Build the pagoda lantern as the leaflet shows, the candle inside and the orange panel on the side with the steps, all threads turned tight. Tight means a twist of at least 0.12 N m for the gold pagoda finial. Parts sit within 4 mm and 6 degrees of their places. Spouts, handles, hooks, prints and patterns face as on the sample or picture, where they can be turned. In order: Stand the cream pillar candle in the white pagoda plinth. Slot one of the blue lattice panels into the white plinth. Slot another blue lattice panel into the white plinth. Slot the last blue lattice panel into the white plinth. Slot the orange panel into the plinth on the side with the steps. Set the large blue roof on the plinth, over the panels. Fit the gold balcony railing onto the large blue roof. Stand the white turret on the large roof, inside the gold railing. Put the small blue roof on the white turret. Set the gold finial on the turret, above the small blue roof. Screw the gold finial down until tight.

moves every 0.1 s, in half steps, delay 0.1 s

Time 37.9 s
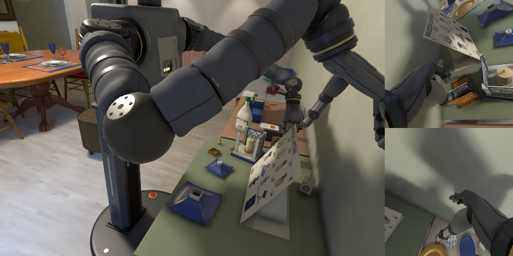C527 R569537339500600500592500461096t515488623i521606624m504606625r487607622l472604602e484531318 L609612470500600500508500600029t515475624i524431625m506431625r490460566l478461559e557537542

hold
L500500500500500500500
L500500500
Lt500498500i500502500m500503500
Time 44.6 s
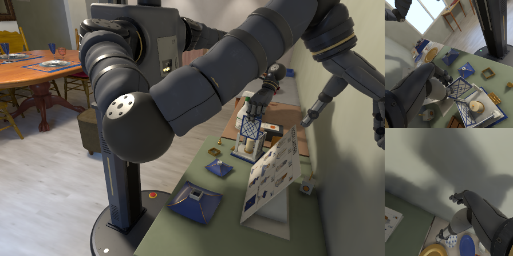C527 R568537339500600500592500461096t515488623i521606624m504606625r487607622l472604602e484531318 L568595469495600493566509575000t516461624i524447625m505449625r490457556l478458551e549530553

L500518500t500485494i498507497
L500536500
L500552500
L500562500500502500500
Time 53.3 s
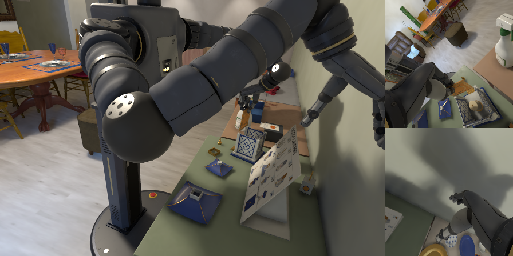C527 R568537339500600500592500461096t515488623i521606624m504606625r487607622l472604602e484531318 L565591485498600501584502446000t514463625i523451625m505450625r489457556l478459551e562524539

L498504501
L498502501499498498500
L500502500
hold
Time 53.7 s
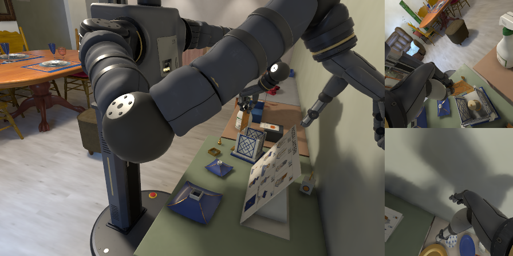C527 R568537339500600500592500461096t515488623i521606624m504606625r487607622l472604602e484531318 L564592485500600500586500449000t514463625i523451625m505450625r489457556l478459551e561525540

hold
hold
L499504498
L499510498
L500514500501500502500
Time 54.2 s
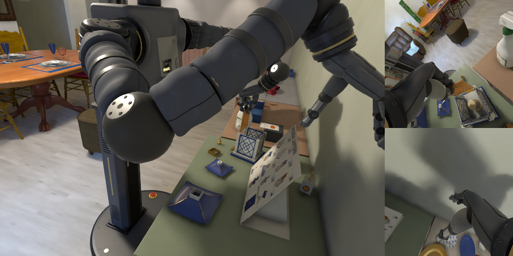C527 R568537339500600500592500461096t515488623i521606624m504606625r487607622l472604602e484531318 L565592485500600500586500449000t514463625i523451625m505450625r489457556l478459551e561525540

L500512500
L500508500
hold
hold
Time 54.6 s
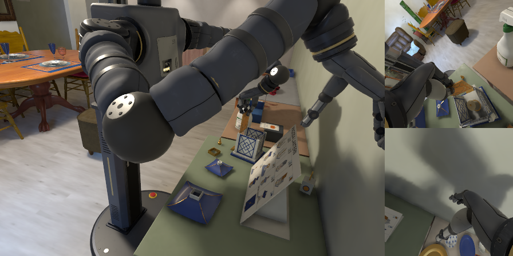C527 R568537339500600500592500461096t515488623i521606624m504606625r487607622l472604602e484531318 L564595485499600501586501449000t514463625i523451625m505450625r489457556l478459551e562526539

hold
L500516500
L500534500t503480492
L498552501
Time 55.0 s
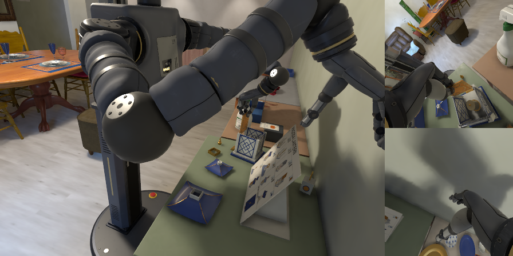C527 R568537339500600500592500461096t515488623i521606624m504606625r487607622l472604602e484531318 L565597485499600501586501449000t514463625i523451625m505450625r489457556l478459551e562526539

L498562501499502498500
L500564500e505520485
L500560500
L500550500
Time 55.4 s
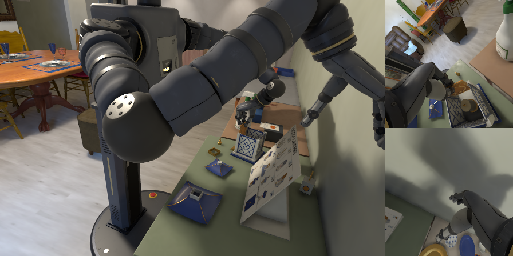C527 R568537339500600500592500461096t515488623i521606624m504606625r487607622l472604602e484531318 L564610485500600500586500448000t514463624i523451625m505450625r489457556l478459551e562531537

L499538498
L500524500
L500514500
L500508500
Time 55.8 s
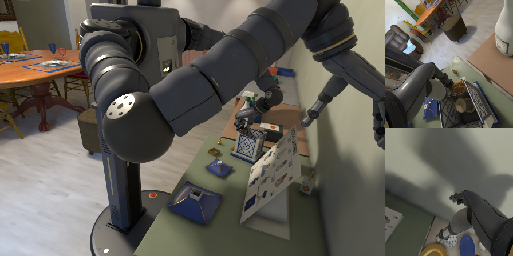C527 R568537339500600500592500461096t515488623i521606624m504606625r487607622l472604602e484531318 L564618485500600500586500448000t514463624i523451625m505450625r489457556l478459551e563534535

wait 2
L500500500t502485495i500502499m500505497
L500498500t501495499i500501500m500502499
L500496500t500501500i500499500m500499500
L500492500t500502500i500498501m500498500
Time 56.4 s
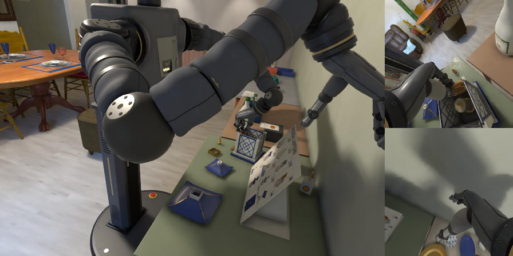C527 R568537339500600500592500461096t515488623i521606624m504606625r487607622l472604602e484531318 L564618485500600500586500448000t514464625i523451625m506449625r489457556l478459551e563535534

L500480500t500503500i500496501m500497500
L497466497t500503500i500495501m500496500
L487454482t500511499i501481499m500487500r500502504l500501504
L476450463500498500500t501518499i500474499m500479500r500501503l500501503
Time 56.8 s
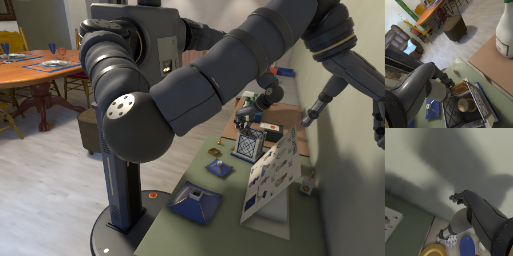C527 R568537339500600500592500461096t515488623i521606624m504606625r487607622l472604602e484531318 L564613485500600500586500448006t514468625i522449626m506445625r490457556l478459551e563533535

L459470433t501524500i500470499m500474500r500502507l501502506e520498462
L446496412500498500500t501521500i500476499m500476500l501501503e528514434
L438512400500498500500t500511500r500500504e529522420
L437516398500496500500t500504500r500500502l500500502
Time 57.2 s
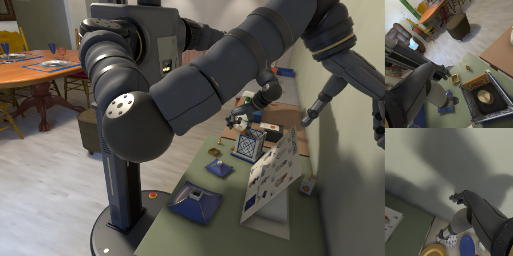C527 R568537339500600500592500461096t515488623i521606624m504606625r487607622l472604602e484531318 L555608469500600500586500450062t515493624i523415625m506416625r490460563l478461556e567533528

L436516400r500500502
L436518400498496501500
L438518400r500500502l501500502e505532401
L438518400498496501500e498528399
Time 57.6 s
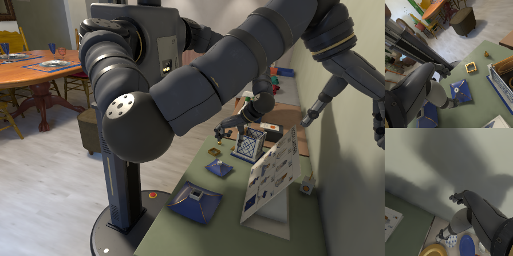C527 R568537339500600500592500461096t515488623i521606624m504606625r487607622l472604602e484531318 L544611450500600500587500452068t515495625i523412625m506412625r490459565l478461558e571541508

L438516400e490528398
L437516401e481530398
L437518401499498498500e474528399
L438518400499496498500e467526399
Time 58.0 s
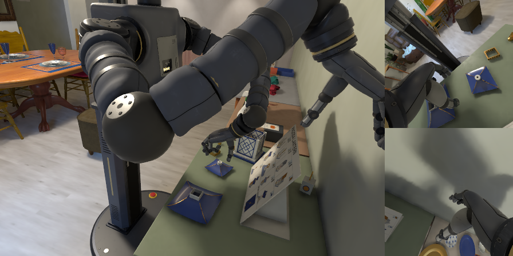C527 R568537339500600500592500461096t515488623i521606624m504606625r487607622l472604602e484531318 L529616425500600500588500453068t515495625i523412625m506412625r490459566l479461560e569547485

L438516400e460524400
L440518404498496501500e455520407
L450524419e452524425
L462530437e447540448
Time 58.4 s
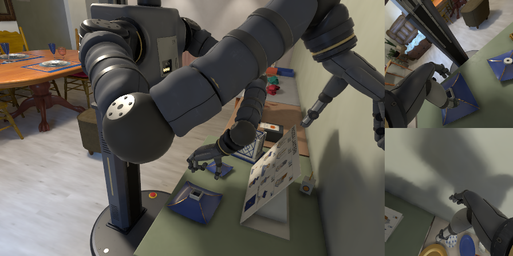C527 R568537339500600500592500461096t515488623i521606624m504606625r487607622l472604602e484531318 L516620404500600501590501456068t515495625i523412625m506412625r490459566l479461560e561552464

L475530461e454546474
L485526479499498498500e467540489
L495514491e483522499
hold
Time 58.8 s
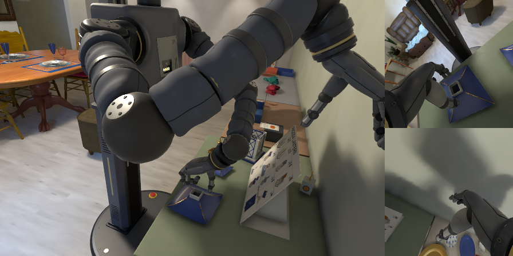C527 R568537339500600500592500461096t515488623i521606624m504606625r487607622l472604602e484531318 L512626396500600500590500457068t515495625i523412625m506412625r490459566l479461560e552560455

L500500500
hold
L500502500t500497500i500506500m501504500
L500512500t500496500m501505500
L500522500t500496500i501506500m500505500e487518500
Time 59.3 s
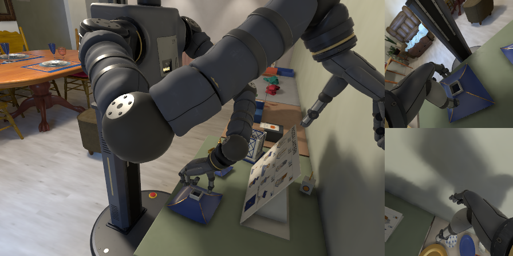C527 R568537339500600500592500461096t515488623i521606624m504606625r487607622l472604602e484531318 L512626396500600500590500457066t515494625i523413625m506412625r490459566l479461560e551561455

L499528498498502501500t500496500i501505500m500505500e481524503
L499526498t500496500m500505500e483522501
L500522500500500500500t500496500e487516500
L498518501t500499500m500501500
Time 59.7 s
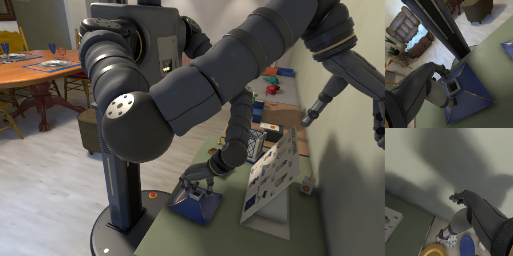C527 R568537339500600500592500461096t515488623i521606624m504606625r487607622l472604602e484531318 L512631396500600499590500456054t515489625i524420625m506419625r490459566l479461560e548565456

L500510500t500493499i499504500m500503499r500500499l500500499
Lt500498500i499500500m499500500l500501500
Lt500492499i499503500m500504499l500500499
Lt500502500i500498500m500499500l500500501
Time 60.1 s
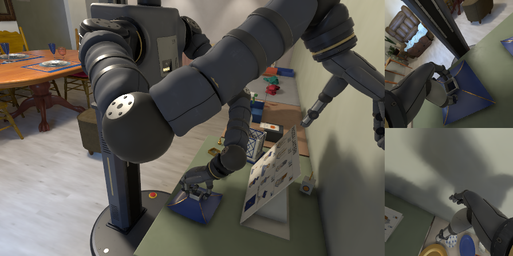C527 R568537339500600500592500461096t515488623i521606624m504606625r487607622l472604602e484531318 L511634396500600500590500456047t515485624i524423625m506422625r490459566l479461559e547567456

Lt500497500i500504500m500503500
Lt500491501i501511501m500511501r500500501
Lt500494500i500502500m500502500r500501500l501500499
Lt500499500i500501500m500500501l501500500
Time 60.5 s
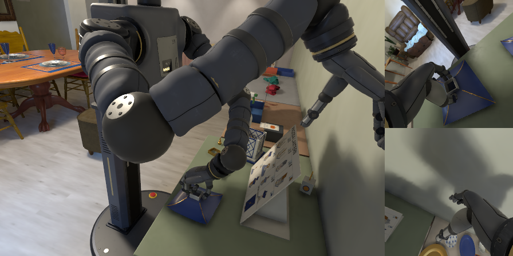C527 R568537339500600500592500461096t515488623i521606624m504606625r487607622l472604602e484531318 L511633396500600500590500456043t515482624i523424625m506424625r490459566l478461560e547567455

Lt500495499i500504499m500503499
Lt500491498i500508499m500506499r500499498l500500499
Lt500493499l500500498
Lt501491498r500500497
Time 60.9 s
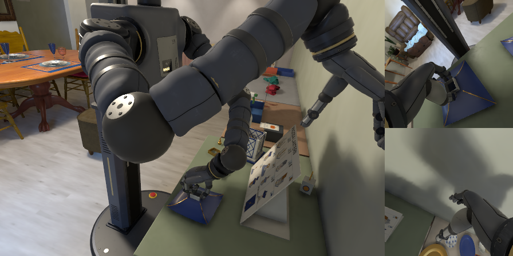C527 R568537339500600500592500461096t515488623i521606624m504606625r487607622l472604602e484531318 L511633396500600500590500456033t515477624i524430625m506428625r490460565l479461559e547567456

Lt501490498r500500497l501499498
Lt501489498i499506499l501499498
Lt501488498m500504499r500499498l500499498
Lt502487497i499507499r500499498l500500498
hold
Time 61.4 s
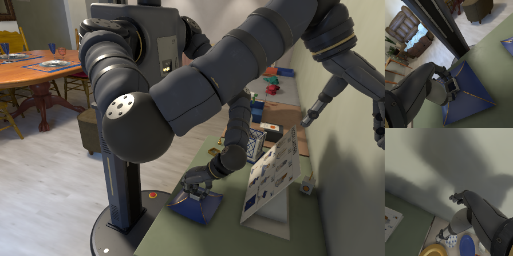C527 R568537339500600500592500461096t515488623i521606624m504606625r487607622l472604602e484531318 L511633396500600500590500456032t515476624i524430625m506430625r490459561l479460556e547567455

Lt502485496i499509498m500505498l500500499
hold
Lt502483496i498510498m499507498r500499499l500499499
hold
Lt503481495i498511497r500499498l501499498
Lt503480495i499512497m500507498
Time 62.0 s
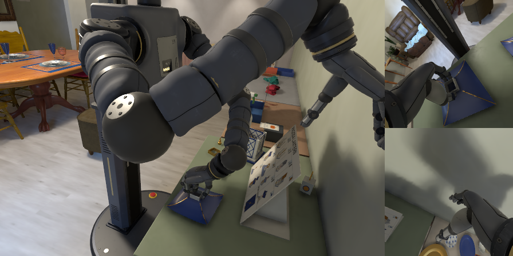C527 R568537339500600500592500461096t515488623i521606624m504606625r487607622l472604602e484531318 L511633396499600500590501456031t515476624i523430626m506430625r490458559l478459554e547567455

Lt503478494m500508498r500500498
L501498502
L501484502t503476493i498513496m500509497l500500499
L504466505499498498500
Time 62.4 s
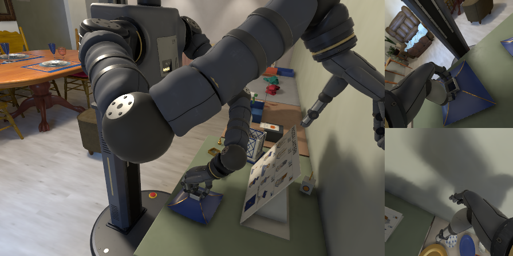C527 R568537339500600500592500461096t515488623i521606624m504606625r487607622l472604602e484531318 L512633396500600500590500456030t515476624i524430625m506430625r490458557l479459552e547567455

L511444517500492500500t503475492i498514496m500510496r500499499
L524430532500484500500
L541430552500474500500
L557436570500466500500e561478603
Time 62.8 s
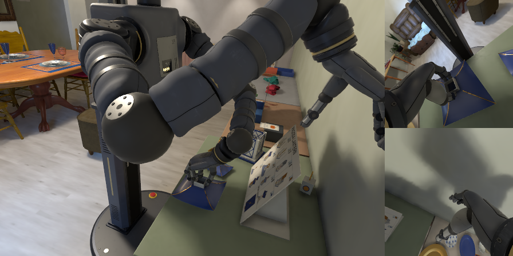C527 R568537339500600500592500461096t515488623i521606624m504606625r487607622l472604602e484531318 L515621401500600499593500464030t515475624i523430625m506430625r490457557l479459552e553564461

L563442580501460502500e556476618
L563442580501460502500e543474621
L562444582501460502500e531474623
L563444580500460500500e523468622
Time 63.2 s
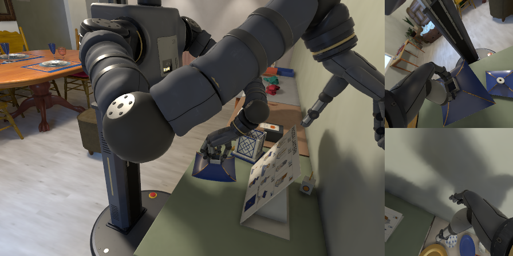C527 R569537339500600500592500461096t515488623i521606624m504606625r487607622l472604602e484531318 L528608418500600499600500492030t515475624i523430625m506430625r490457557l479459552e564559486

L563446580500460500500
L565444579501460502500
L563446580501460502500
L563446580500460500500
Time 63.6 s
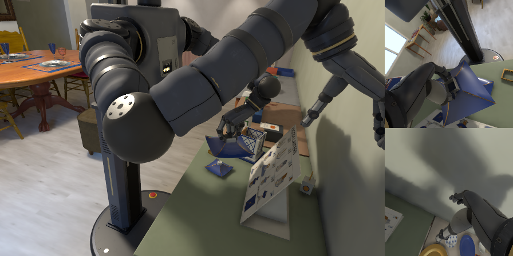C527 R568537339500600500592500461096t515488623i521606624m504606625r487607622l472604602e484531318 L542596435500600499598501522030t515475624i523430625m506430625r490457557l479459552e566552512

L564450582500460500500
L566458583501458502500
L568478586501456502500e457456597
L571500589500456500500e450454592
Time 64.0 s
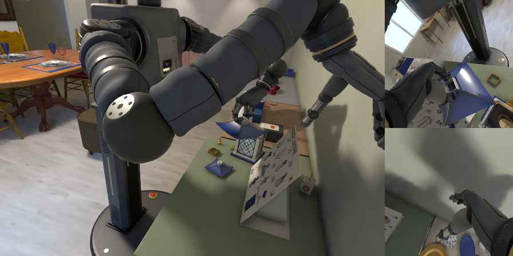C527 R568537339500600500592500461096t515488623i521606624m504606625r487607622l472604602e484531318 L555586453499600499586501551030t515475624i523430625m506430625r490457557l479459552e560543536

L572520588502456499500
L567532585502458499500
L557544570500464500500
L543550553500472500500
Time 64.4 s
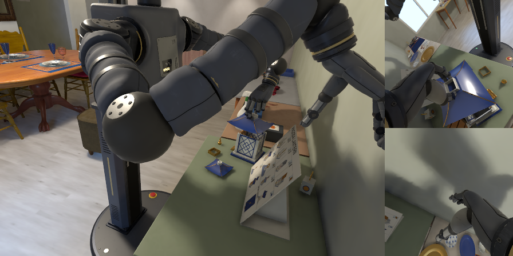C527 R568537339500600500592500461096t515488623i521606624m504606625r487607622l472604602e484531318 L570591472500600499566501575030t515475624i523430625m506430625r490457557l479459552e548535553

L524546532500484500500
L512536514500492500500
L504520505
L500506500502500499500
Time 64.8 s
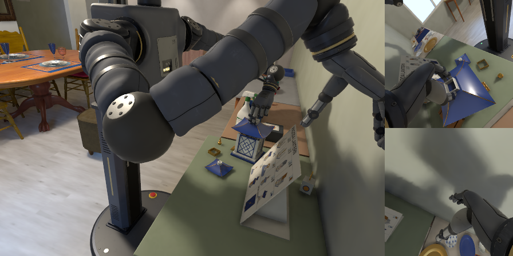C527 R568537339500600500592500461096t515488623i521606624m504606625r487607622l472604602e484531318 L574600478499600499557501582030t515475624i523430625m506430625r490457557l479459552e544535557

hold
hold
L500502500501502502500
L502508499
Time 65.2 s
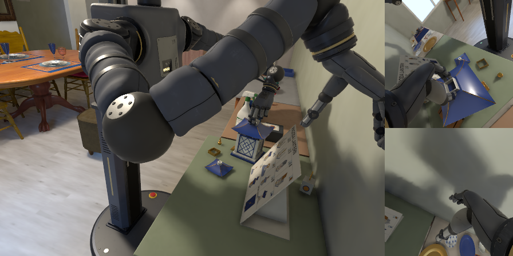C527 R568537339500600500592500461096t515488623i521606624m504606625r487607622l472604602e484531318 L574601478500600499557501582030t515475624i523430625m506430625r490457557l479459552e544535556

L502512499501500502500
L500514500
L500514500t502476492m499509497r499500499l500499499
L500514500
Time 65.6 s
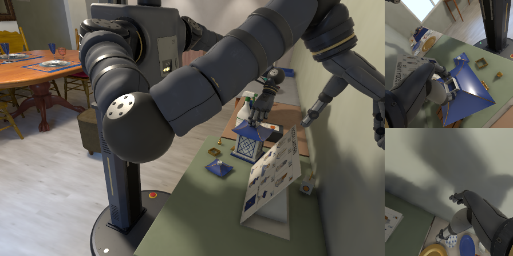C527 R568537339500600500592500461096t515488623i521606624m504606625r487607622l472604602e484531318 L575603478499600500557500582030t515475624i523430625m506430625r490457557l479459552e545536555

hold
hold
hold
Lt501487497i500507498m500505499
L500498500t500501500i500501500m500501500
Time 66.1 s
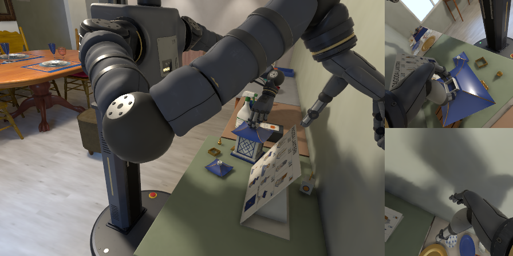C527 R568537339500600500592500461096t515488623i521606624m504606625r487607622l472604602e484531318 L575605478499600500558501582030t515475624i523430625m506430625r489457556l478458551e545537555

L500496500t500501500i500499500m500499500
L498490501t500502500i500497500m500497500
L497478500t500502500i500496500m500496500
L492466499t500508500i500492500m500492500r500501502l500501501
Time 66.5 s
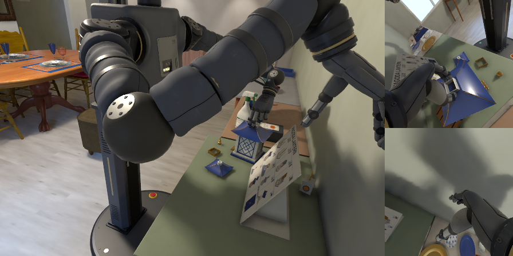C527 R568537339500600500592500461096t515488623i521606624m504606625r487607622l472604602e484531318 L574604478499600500557500582035t515478624i524428625m506428625r489457556l478458551e545537555

L467464502499504496500t500516500i500485500m500485500r501503503l501503503
L436474502495508491500t500518500i500483500m500483500r500502506l500501504
L406504507491510489500r500501504l501502504
L389536508490510488500i500494500l501501505
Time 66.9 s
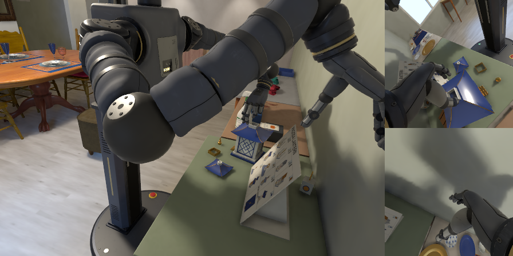C527 R569537339500600500592500461096t515488623i521606624m504606625r487607622l472604602e484531318 L565598478504600498560500580068t515495624i524411626m506411625r490460560l478460554e542532559

L386558508490510488500r500500502l501501504
L393570507489510491500m501499500r500500502l500500503
L415588502491510492500r500500502
L436602496492508494500r500500502l500500501
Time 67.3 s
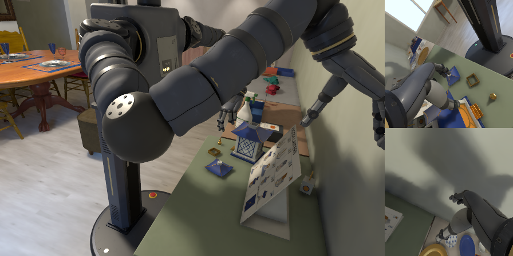C527 R568537339500600500592500461096t515488623i521606624m504606625r487607622l472604602e484531318 L542611479511599490566500575075t515498624i524408626m506408625r490460563l478461559e533527566

L456602495493506495500r500500502
L472590495496504495500r500500502e513546481
L485566497
L493542498
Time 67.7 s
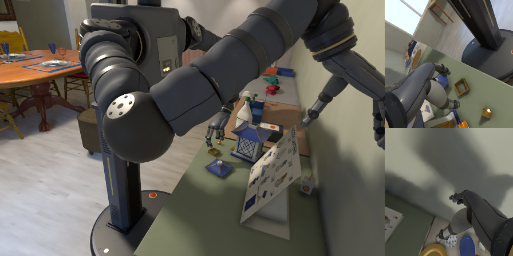C527 R568537339500600500592500461096t515488623i521606624m504606625r487607622l472604602e484531318 L534631477515598486569500572076t515498624i524408626m507408625r490460566l478461559e534537563

L496520498
hold
hold
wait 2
L500510500499500498500t500495500i500503500m500504500
